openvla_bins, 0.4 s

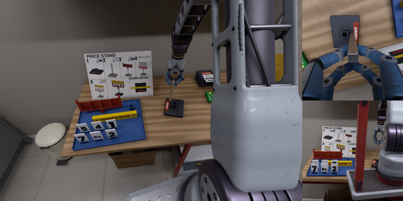R 124 -107 775, -1 68 74, -99 -14 10, 9, tips 18 -12 146, 18 13 146, -18 5 145, -18 -5 145. Base. Head -17 47. Camera 1505, 0 -68 -73

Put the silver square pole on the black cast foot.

130 130 131 128 129 128 0 128 128 128 128 128 128 128 128 128 128 128 128 128 128 128 128 128
